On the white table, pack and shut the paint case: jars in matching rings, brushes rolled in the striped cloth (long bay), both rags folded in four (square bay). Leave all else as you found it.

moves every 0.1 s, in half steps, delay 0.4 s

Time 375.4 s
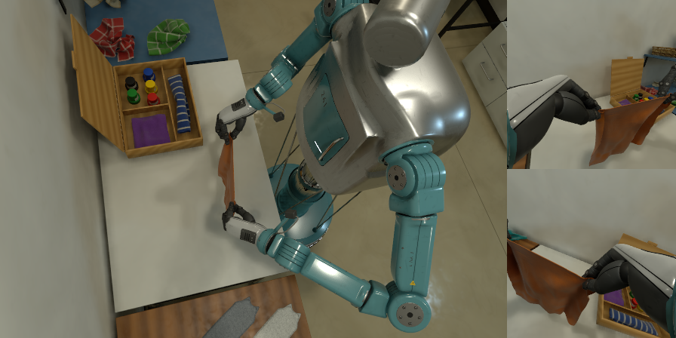C567 R509739372491592461402486489000t514540625i523548625m504548625e558743448 L515739320482567572598514512000t515458625i523449626m505456624e614708258

R500506500e515510489 L500506500
R500520500e539532470 L500520500e498518499
R501536498e556552455 L501536498e498534499
R500542500e557558451 L501544498e498544499
R500540500e551552451 L500540500e499544497
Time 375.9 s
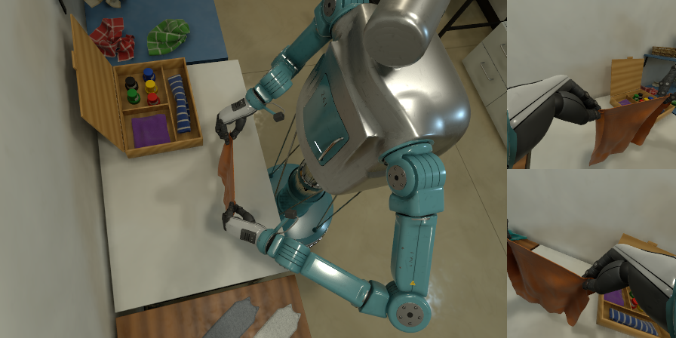C567 R509739372491592461402486489000t514540625i523548625m504548625e559744447 L515739320482567572598514512000t515458625i523449626m505456624e614708258

R500528500e548536454 L500526500e499532497
Re538514461 Le500514500
hold
hold
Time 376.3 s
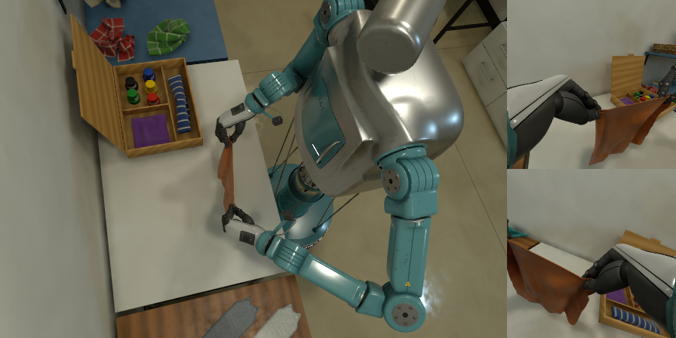C567 R509748372491592461402486489000t514540625i523548625m504548625e570755438 L515747320482567572598514512000t515458625i523449626m505456624e614716258

hold
hold
hold
hold
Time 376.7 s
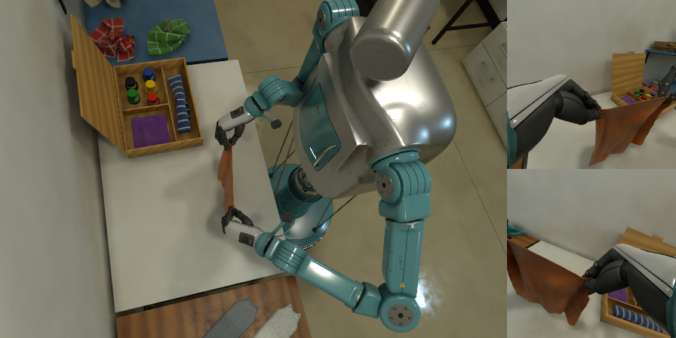C567 R509749371491592461402486489000t514540625i523548625m504548625e575757433 L515748320482567572598514512000t515458625i523449626m505456624e614718258

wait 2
R492504499506502502500 L492506499
R484510498512502502500e473498504 L484514498502502501500
R476518495516502504500e454498512 L475520497
R470522495519502505500e445496515 L469524497
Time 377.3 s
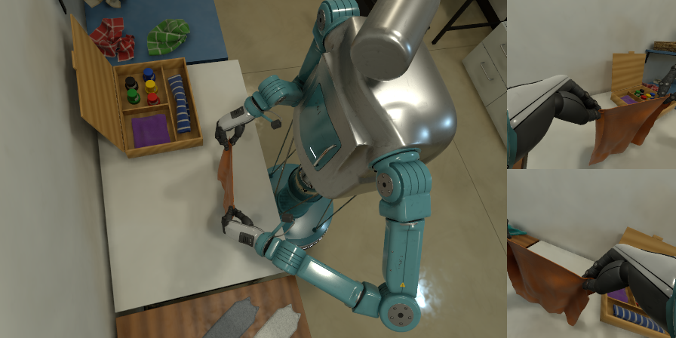C567 R509749372491592461402486489000t514540625i523548625m504548625e575757433 L515749320482567572598514512000t515458625i523449626m505456624e614718258

R466526493521504506500e441492514 L465528497
R462526494519504505500e441488514 L463530496
R461528496512502502500e447488520 L461530496
R461530496e454488525 L459530495
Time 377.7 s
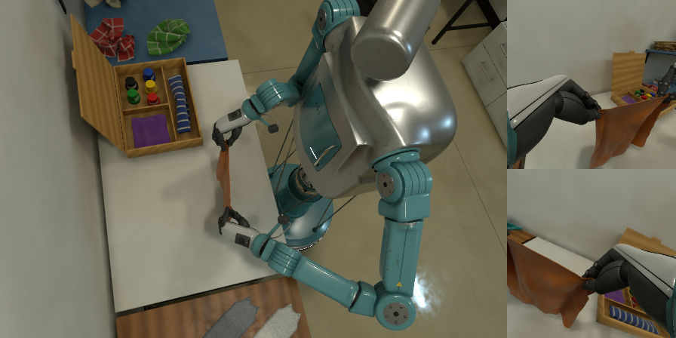C567 R505752371488595470402484489000t514540625i523548625m504548625e567756434 L511752319482566573598514511000t515458625i523449626m505456624e610722259

R461530496e457486528 L461530496
R461530496e460486527 L461530496500500500500
R461530496e461484524 L462530494
R461530496e462484522 L462532494
